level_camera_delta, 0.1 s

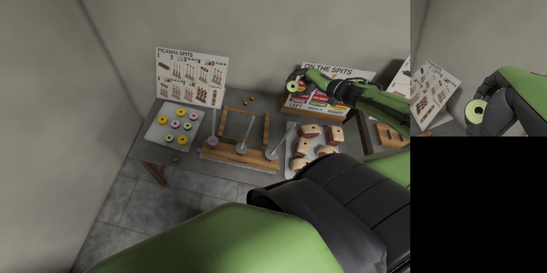R 353 532 536, -44 83 33, -27 -47 84, 43, tips 15 19 124, 23 75 125, 6 78 125, -10 43 56. Base. Camera 893, 0 87 50, 100 0 0

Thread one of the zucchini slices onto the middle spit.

R500499499500500500485t499508500i500498500m501495500r500501499 B457502451
